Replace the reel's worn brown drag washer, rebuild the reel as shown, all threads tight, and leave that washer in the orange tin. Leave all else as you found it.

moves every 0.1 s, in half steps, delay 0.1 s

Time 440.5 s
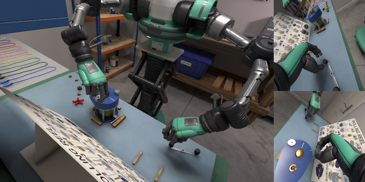C537 R471589350500600500570500428017t516530624i524561625m507562625r490543556l478542551e442527447 L547612327497600501597503478031t515476624i524430626m506430625r490460566l478461559e621540379

hold
R506500509497500497500
R511502517494500496500
R513502521492500497500
R511502517494500496500
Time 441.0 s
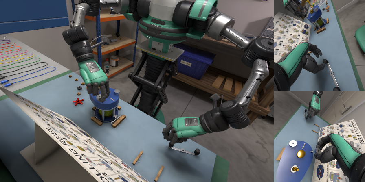C537 R472589352501600498570497428017t516530624i524561625m507562625r490543556l478542551e440527449 L547612327497600501597503478031t515476624i524430626m506430625r490460566l478461559e621540379

R506504510497500497500
R501508504
hold
hold
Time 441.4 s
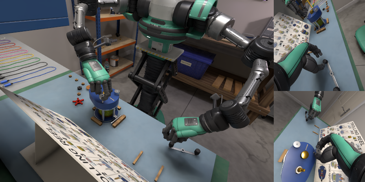C537 R474590354503600495570494428017t516530624i524561625m507562625r490543556l478542551e437527452 L547612327497600501597503478031t515476624i524430626m506430625r490460566l478461559e621540379

hold
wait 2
R500500500
R500504500
R500506500m499495498r500501500
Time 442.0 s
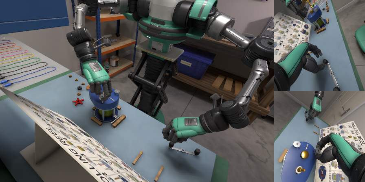C537 R474591354503600495570494428017t516530624i524561625m507562625r490543556l478542551e437528452 L547612327497600501597503478031t515476624i524430626m506430625r490460566l478461559e621540379

R501506502
R501506502
R500508500
R500508500
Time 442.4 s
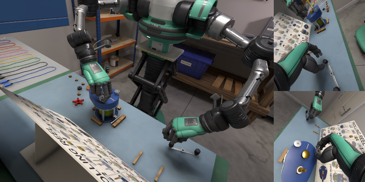C537 R474592354503600495570494429016t516530624i524561625m506562625r490543556l478542551e437528452 L547612327497600501597503478031t515476624i524430626m506430625r490460566l478461559e621540379

R500506500
R500506500
R500506500
R500508500
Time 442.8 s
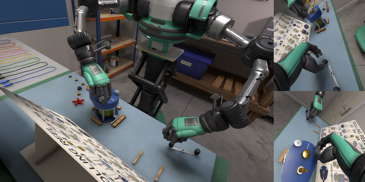C537 R474594354503600495570494429017t516530624i524561625m506562625r490543556l478542551e437529452 L547612327497600501597503478031t515476624i524430626m506430625r490460566l478461559e621540379

R500508500
R500506500
R498508501t500509498
R500500500t500511497i499496499m500495498
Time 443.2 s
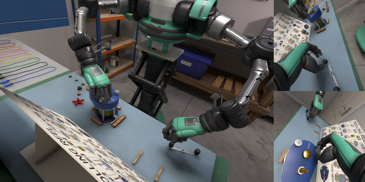C537 R474595354503600495570494428016t516529624i523560625m506561625r490543556l478542551e438530452 L547612327497600501597503478031t515476624i524430626m506430625r490460566l478461559e621540379

hold
hold
hold
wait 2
R499500498502526499500t500507499i500498500m500497499
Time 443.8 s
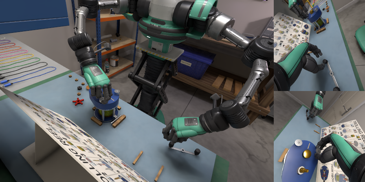C537 R474595354503600495570494428016t516530624i523560625m506561625r490543556l478542551e437530452 L547612327497600501597503478031t515476624i524430626m506430625r490460566l478461559e621540379

R499500496503554501500t500508498i500497499e495438504
R499500496504566500500t500510498m500496499
R499500496503564501500t500511497i499496499m500495498e529406480
R499500496500558500500t500512497i499496499
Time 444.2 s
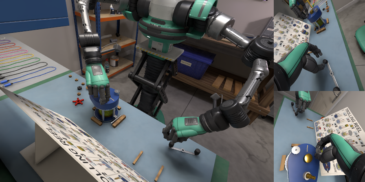C537 R474595354502600496544496410016t516529624i524560625m506561625r490543556l478542551e437520452 L547612327497600501597503478031t515476624i524430626m506430625r490460566l478461559e621540379

R497500497500554500500e535438484
R497500499500552500500e519478488
R499500498500558500500e503512492 Le501500502
R499500496500580500500e496548491
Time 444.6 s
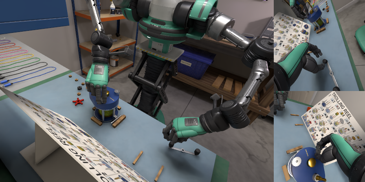C537 R474595354500600497501497400016t515530624i523560625m506561625r490543556l478542551e444507449 L547612327497600501597503478031t515476624i524430626m506430625r490460566l478461559e621540379

R499500496500602500500e511570474
R499500496500612500500
R499500498500616500500
R499500498501618502500
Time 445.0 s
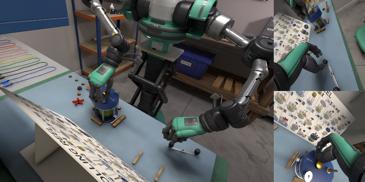C537 R474595354499600497434497425016t515529624i523559625m506561625r490543556l478542551e447517443 L547612327497600501597503478031t515476624i524430626m506430625r490460566l478461559e621540379

R502500499501608502500t501510498i500498499m500497499e588562450
R501500502501568502500t501503500i500499500m500499500e556558473
R500502504502528499500t502499500i500501500m500500499
Rt502498500i500502500m500500499e506516498
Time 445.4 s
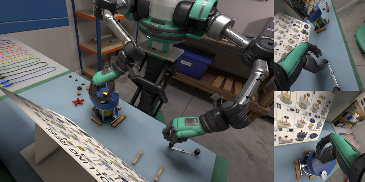C537 R474595353496600498403496478017t513529625i524559625m506563625r490543556l478542551e462527434 L547612327497600501597503478031t515476624i524430626m506430625r490460566l478461559e621540379

Rt501498500i500503500m500501500
Rt500497500i500503500m500502500
Rm500503500
Rt500499500m500502500
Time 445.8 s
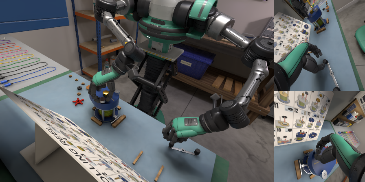C537 R474595354497600499402497479023t514526624i524563625m506564625r490543556l478542551e463529434 L547612327497600501597503478031t515476624i524430626m506430625r490460566l478461559e621540379

Ri500503500m500502500r500500503l500499501
R501500502500492500500i500504501r500498506l501497503e491508504
R499498503500454500500t501501500r500499504l500499504e446512528
R496496501502412499500r500498505l500499503
R496494501502390499500m500501501
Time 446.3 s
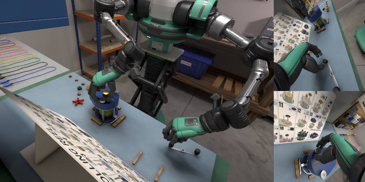C537 R474595354497600499406497466026t514526624i524567626m506567625r490542561l478540554e458531436 L547612327497600501597503478031t515476624i524430626m506430625r490460566l478461559e621540379

R497496503500386500500r500498503l501498503e412484565
R499498503499386498500r500500502
R501498502499388498500r500500502l501499503e442492555
R501498502499402498500
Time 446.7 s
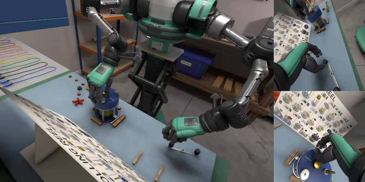C537 R474595354498600498461498408026t515526624i524567626m506568626r490540565l479538557e440529449 L547612327497600501597503478031t515476624i524430626m506430625r490460566l478461559e621540379

R500498500499416498500
R499498498499424498500l500501501
R499498498499426498500
R500502500501426497500
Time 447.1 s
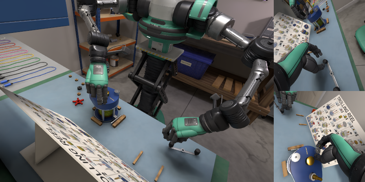C537 R474594354499600498525498403026t515526624i524567626m506568626r490540566l479538559e435529455 L547612327497600501597503478031t515476624i524430626m506430625r490460566l478461559e621540379

R500502500500426496500
R500502500499420498500e539552469
R500504500499412498500e566548450
R503506501499424498500t500505500i500494500m500494500
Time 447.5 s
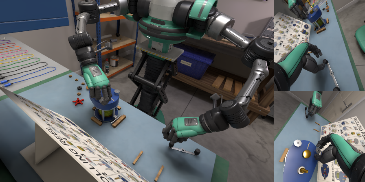C537 R474595354501600498572498431026t515526624i524567626m506568626r490540566l479539559e440538451 L547612327497600501597503478031t515476624i524430626m506430625r490460566l478461559e621540379

R503504503499458498500
R501500502t500505500m500494500
Rt500503499i500499499m500499499
R498500501501518502500t501507498i500498499m500498498r500500498l500500499
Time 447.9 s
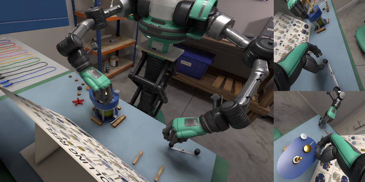C537 R474595354503600498592496460018t515529625i524562626m506563626r490540566l479539559e449542444 L547612327497600501597503478031t515476624i524430626m506430625r490460566l478461559e621540379

R497500499501558502500t501511496i499496498m500496497r500500497l501500497
R499500498501586502500t501510497
R500498500498588501500t500510497i499495498m500494498r500500497l501501497e444478548
R500498500498582501500t500511497i499494499r500500497
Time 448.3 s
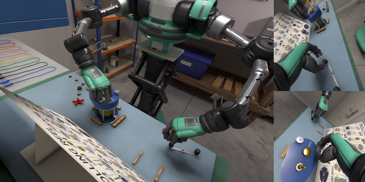C537 R474596354501600499572498430016t516531624i524561625m506563625r490540563l479539557e440542452 L547612327497600501597503478031t515476624i524430626m506430625r490460566l478461559e621540379

R500498500499580498500m499493498r500500497l500500498e478478520
R499498498499580498500t501511497r500500497l500500498
R497498499500580500500l500500498
R497498499499588503500r500501497l500501498
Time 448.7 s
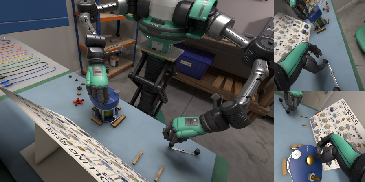C537 R474596354501600498521498402016t515531624i524561625m506563625r490540560l479540554e435537456 L547612327497600501597503478031t515476624i524430626m506430625r490460566l478461559e621540379

R497498499498602501500
R500498500498610501500
R500498500501614502500r499501499l500501499e570506438
R498498501501614502500
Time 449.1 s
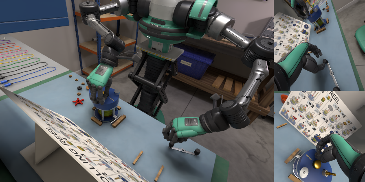C537 R474596354499600497461497408016t515531624i524561625m506563625r491541557l479541552e441539450 L547612327497600501597503478031t515476624i524430626m506430625r490460566l478461559e621540379

R498498501501614502500
R499498503501592502500t500507499i500497499m500497499
R500498504501548502500t500501500i500501500m500501500
R500498504500492500500t500499500m500501500e492492501
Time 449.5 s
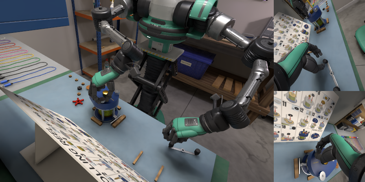C537 R474596354498600499406497467016t515530624i523560625m506562625r490542557l478542551e460541437 L547612327497600501597503478031t515476624i524430626m506430625r490460566l478461559e621540379

R499494503500436500500i500502500m500501500e435486530
R499492503500400500500t500498500i500502500m500502500
R499494503500388500500t500498500i500503500m500503500
R501496502500384500500t500498499m500503500e416486565
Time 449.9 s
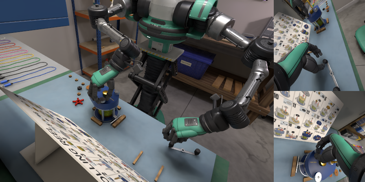C537 R474595354497600498419497442021t516528624i524563625m506564626r490542557l478542551e451539442 L547612327497600501597503478031t515476624i524430626m506430625r490460566l478461559e621540379

R501498502502384499500
R501498502501390497500t499500500i500503500r500500503l500499501e451486550
R503498501499402496500r500499504l501498505e468484534
R501496502499412496500r501497504l500499504
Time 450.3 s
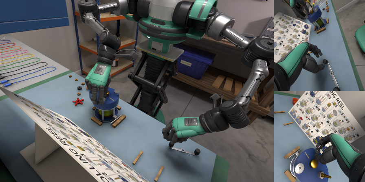C537 R474595354499600499487499401025t515526624i524566625m506567626r490542557l478541552e437536454 L547612327497600501597503478031t515476624i524430626m506430625r490460566l478461559e621540379

R500498500499416498500r500499505l500499502
R500500500499418498500r500500504l500500502
R502500499499420496500r500501503
R500502500499416496500r500500502
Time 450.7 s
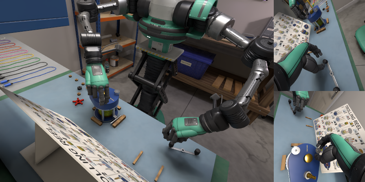C537 R474595354500600499540499408026t515527624i524568625m506567626r490540563l478540556e436537455 L547612327497600501597503478031t515476624i524430626m506430625r490460566l478461559e621540379

R500504500499410498500t500499500r500500502l500500502
R503504501499420498500t500504500i500495500m501495500l501499503
R504502500499454498500t500505500
Ri500494500m500495500
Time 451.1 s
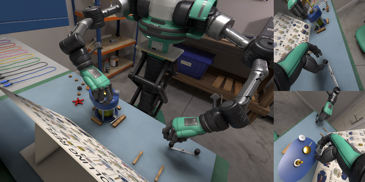C537 R474595354502600499589497454024t515527624i524567626m506566626r490540566l478539559e447542445 L547612327497600501597503478031t515476624i524430626m506430625r490460566l478461559e621540379

Rt500503499i500499499m500499499
R498500501498516501500t501507498i499499499m500498498r500500498l500501498
R497500499499552503500t501509498i499499499m500497498r500500497l500500497e446498543
R499500498501580502500t501506499i500499500m500498499r500500497l501500497
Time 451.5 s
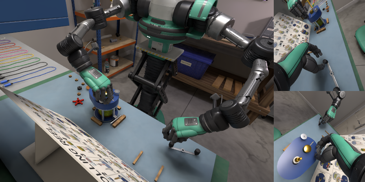C537 R474595354503600499591497459019t515528624i524562625m506563625r490540566l479539560e448542445 L547612327497600501597503478031t515476624i524430626m506430625r490460566l478461559e621540379

R500498500500586500500t500505499m499497499r500500497l501500497
R500498500497580499500t500506499i500498500m499496499r500500497e458468536
R500500500497576499500t500507498i499497499r500500497l500500498
R500500500500578500500t501509498i499496499m500495498r500500497l500500498e488478509
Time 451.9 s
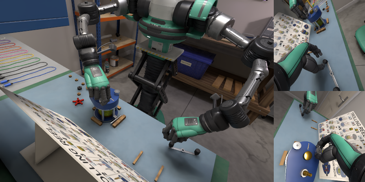C537 R474596354501600498551498414017t515530624i524562625m506563625r490540562l479539555e436538455 L547612327497600501597503478031t515476624i524430626m506430625r490460566l478461559e621540379

R500498500500580500500t501510497m500494498l500500498
R500498500498582501500t501511497i499495499r500501497l500501498
R500498500498594501500
R499498498500606500500t501511497i499494498m500492497l500501499
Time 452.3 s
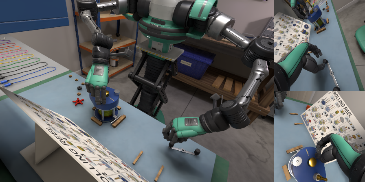C537 R474596354500600497503497400016t515531624i523562625m506563625r490540559l479540553e436535455 L547612327497600501597503478031t515476624i524430626m506430625r490460566l478461559e621540379

R499498498500612500500r499501499l500501499e563506441
R500498500501616502500
R500498500501616502500
R501498502501606502500t501509498i500496499m500495498r500501499e601510441
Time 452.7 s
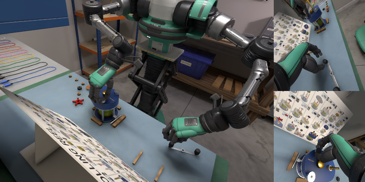C537 R474596354498600498425497433016t515530624i523561625m506562625r490541557l478541552e448537444 L547612327497600501597503478031t515476624i524430626m506430625r490460566l478461559e621540379

R500498504503568501500t500503500i500499500m500498500r501500500
Rt500499500i500501500m500501500r500499500
Ri499501500m500501500
Rt500498500i499502500m500502500
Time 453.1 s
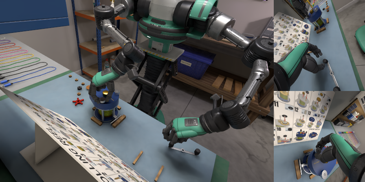C537 R474596354497600499402497478018t514529625i524562625m507563626r490541557l478541551e461538436 L547612327497600501597503478031t515476624i524430626m506430625r490460566l478461559e621540379

R501500502t500498500i500502500m500502500
Rt500498500i500503500m500503500r500501500
hold
Rr500500501l500500501
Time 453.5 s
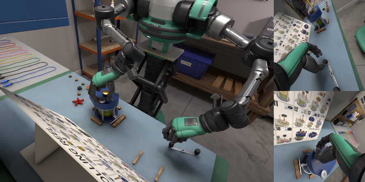C537 R474596354497600500402497478023t515527625i523565625m507566626r490541557l478541551e462538436 L547612327497600501597503478031t515476624i524430626m506430625r490460566l478461559e621540379

R499496498500476500500r500498503
R499494498498432501500i500501500r500499506l501498505
R497492499498400501500r500500504l500499504e405484553
R498494501499390498500r500500503l500499502e407480563
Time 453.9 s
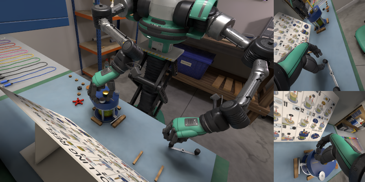C537 R474595354497600499410497457025t515526625i523566625m507567626r490540560l478540553e455538439 L547612327497600501597503478031t515476624i524430626m506430625r490460566l478461559e621540379

R499496503501386497500r500500502l500500502
R501496502501386497500r500500502
R501500502499394498500r500500502e453484544
R500500500499408498500r500500502l500500502
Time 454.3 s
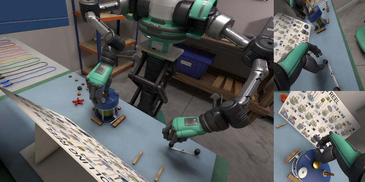C537 R474595354498600498461498408026t515526625i523567625m507567626r490540563l478540557e439535452 L547612327497600501597503478031t515476624i524430626m506430625r490460566l478461559e621540379

R497498499499418498500
R499498498499422496500
R497500499499422496500
R499500498499424498500
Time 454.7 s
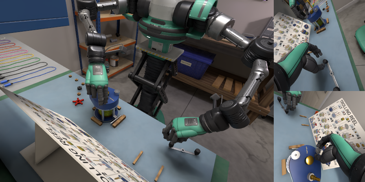C537 R474595354500600498533498406026t515526625i523567625m507567626r490540566l478540559e435534455 L547612327497600501597503478031t515476624i524430626m506430625r490460566l478461559e621540379

R500504500499420498500
R500506500501412497500
R503506501499418498500t500505500i501497500m500495500
R504502500499450498500t500506500i501496500m500494500
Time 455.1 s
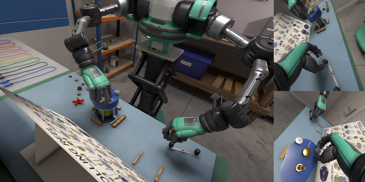C537 R473595354502600499580498440026t515526625i523567625m507567626r490540566l478540559e443541449 L547612327497600501597503478031t515476624i524430626m506430625r490460566l478461559e621540379

Ri500496500
Rt500503499i499500500m500499499
R498500501499512503500t501508498i499499500m499498499r500501499l501500500
R499500498499546503500t501512497i500497499m499495498r500500497l501500498e451494539
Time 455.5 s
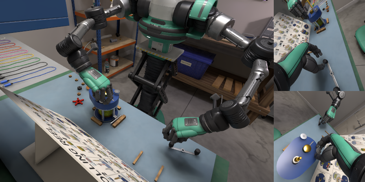C537 R474596354503600499591496459019t515528625i524563625m507562626r490540566l478540559e449541444 L547612327497600501597503478031t515476624i524430626m506430625r490460566l478461559e621540379

R499498498501578502500t501513496i500495498m499494497
R501498502500586500500t501511497i500496499r500500497l501500497
R501498502497582499500t501511497i499496499r500500497
R502498499498578501500r500500497l500500498
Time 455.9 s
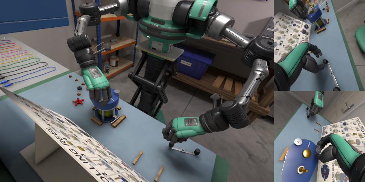C537 R473596354501600498563498423016t515531624i524563625m506561624r490540563l479540557e438539453 L547612327497600501597503478031t515476624i524430626m506430625r490460566l478461559e621540379

R502498499500578500500t502512496i499494498m500494498r500500497l500500498e488486509
R502498499499580498500l500500498
R502498499499584498500t502512497r500501497l500501498
R501496497500596500500
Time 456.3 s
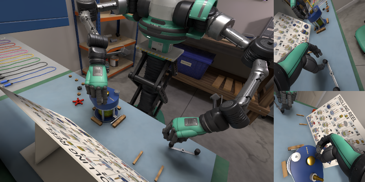C537 R474596354501600497511497401015t514531624i524562625m505561625r490540559l479540554e435535455 L547612327497600501597503478031t515476624i524430626m506430625r490460566l478461559e621540379

R501496497501608502500
R501496497499614503500t503513497r499501499l500501498
R499498498499616503500
R499498498501616502500e598508433
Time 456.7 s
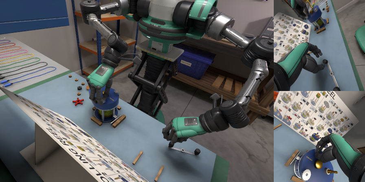C537 R474596354499600497449498414015t514531624i524562625m506561625r490541557l479541552e443537447 L547612327497600501597503478031t515476624i524430626m506430625r490460566l478461559e621540379

R500498500503608501500t503510497i499497499m500497499r500501499
R501498502503568501500t501503499i500499500m500499500r501500500
R501498502503518501500t500499500i500501500m500501500r500499500l500500501
R498494501503460501500t500498500i500501500
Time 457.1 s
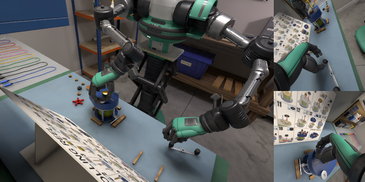C537 R474596354497600498403497477016t513530624i524562625m505561625r490542556l478542551e461539436 L547612327497600501597503478031t515476624i524430626m506430625r490460566l478461559e621540379

R498492501502414499500t500498500i500502500m500501499e416486544
R499492503500392500500t500498500i500503500m500502499e401482561
R500496504500388500500t500497500i500503500m500503500e412486565
R499498503502386499500i500501500
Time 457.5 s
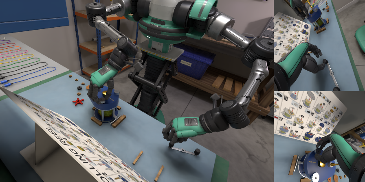C537 R474595353497600498427497432022t513527625i524564625m505563625r490541557l478542552e448537444 L547612327497600501597503478031t515476624i524430626m506430625r490460566l478461559e621540379

R499500503502388499500t501499500i500501500m500502500r500500503l500500501e444490554
R498500501501400497500i500501500m501502500r500499504l501497503e463484536
R498498501501414497500t502501500r500500507l501499503
R497500499501422497500i500501501r500500505
